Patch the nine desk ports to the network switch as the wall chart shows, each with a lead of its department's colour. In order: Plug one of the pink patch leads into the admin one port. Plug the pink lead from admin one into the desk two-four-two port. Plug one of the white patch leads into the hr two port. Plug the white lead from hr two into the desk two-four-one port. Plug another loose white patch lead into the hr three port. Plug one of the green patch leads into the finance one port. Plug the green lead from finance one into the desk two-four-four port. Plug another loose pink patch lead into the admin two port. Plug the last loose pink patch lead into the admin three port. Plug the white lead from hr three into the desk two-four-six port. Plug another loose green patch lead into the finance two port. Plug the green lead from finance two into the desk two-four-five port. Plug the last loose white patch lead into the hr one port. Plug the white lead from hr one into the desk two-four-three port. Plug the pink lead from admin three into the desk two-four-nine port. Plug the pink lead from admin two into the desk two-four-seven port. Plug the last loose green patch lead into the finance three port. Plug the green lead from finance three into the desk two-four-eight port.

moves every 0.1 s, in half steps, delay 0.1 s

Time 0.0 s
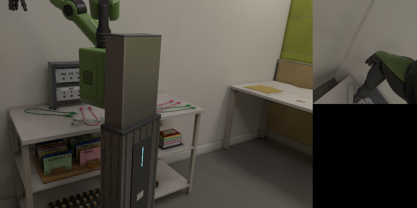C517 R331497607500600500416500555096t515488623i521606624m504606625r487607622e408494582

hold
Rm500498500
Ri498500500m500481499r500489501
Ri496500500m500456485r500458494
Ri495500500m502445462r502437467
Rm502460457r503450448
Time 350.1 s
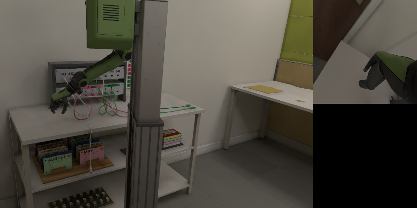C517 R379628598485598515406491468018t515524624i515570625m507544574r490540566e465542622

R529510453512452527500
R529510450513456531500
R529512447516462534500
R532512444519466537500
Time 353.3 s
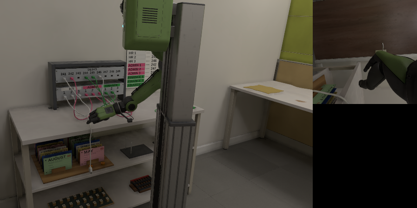C517 R430633580426560529448475418018t515524624i515570625m507544574r490540566e523554596

hold
hold
hold
hold
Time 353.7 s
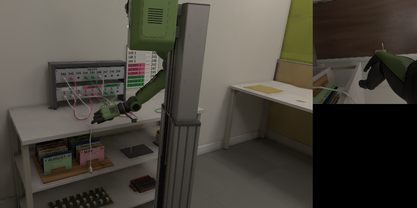C517 R433633581426560529447475419018t515524624i515570625m507544574r490540566e529555597

hold
hold
R500504500
R497512500e500512500
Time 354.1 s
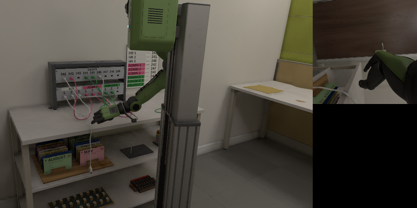C517 R434633581426560529447475419018t515524624i515570625m507544574r490540566e529555597

R499524499e501524501
R500534500e501536501
R501542499e499542499
R500550500e496548496
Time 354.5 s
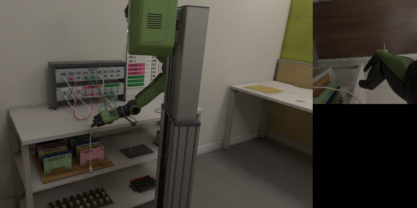C517 R434640581426560529447475419018t515524624i515570625m507544574r490540566e529561597

R499556499e496550493
R499554499e496550496
R501546499e499546499
R501546499e500544500
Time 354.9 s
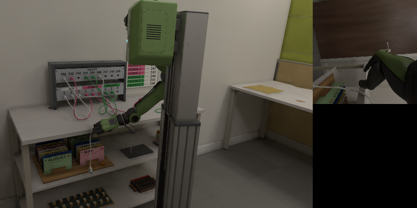C517 R433650581426560530447475419018t515524624i515570625m507544574r490540566e528570596

R500546500e500546500
R500546500e500546500
R500546500e500544500
R500546500e500544500
